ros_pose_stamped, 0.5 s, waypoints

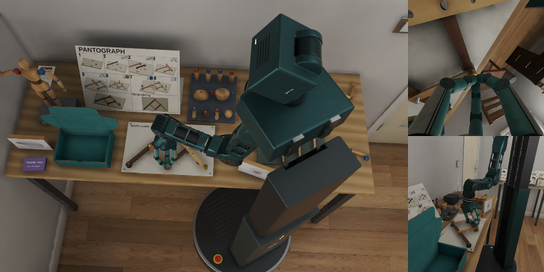R 295 240 864, -41 26 -87, -74 47 49, 0, tips 0 -7 151, 7 4 153, -7 4 153. Base. Camera -245 355 2328, 36 -19 -92, -48 -88 0
pose: {position: {x: 0.2954, y: 0.2402, z: 0.8639}, orientation: {x: 0.467, y: -0.847, z: -0.222, w: 0.122}}
gripper: {position: 0.0000}
thumb: {thumb_x: 0.0000, thumb_y: -0.0067, thumb_z: 0.1509}
index: {index_x: 0.0073, index_y: 0.0042, index_z: 0.1532}
middle: {middle_x: -0.0074, middle_y: 0.0043, middle_z: 0.1530}
base: {forward: 0.0000, left: 0.0000, turn_left: 0.000}

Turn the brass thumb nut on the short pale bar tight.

pose: {position: {x: 0.2932, y: 0.2398, z: 0.8551}, orientation: {x: 0.079, y: -0.964, z: -0.255, w: 0.018}}
thumb: {thumb_x: 0.0000, thumb_y: 0.0000, thumb_z: 0.1476}
index: {index_x: -0.0053, index_y: -0.0026, index_z: 0.1453}
middle: {middle_x: 0.0042, middle_y: -0.0025, middle_z: 0.1457}
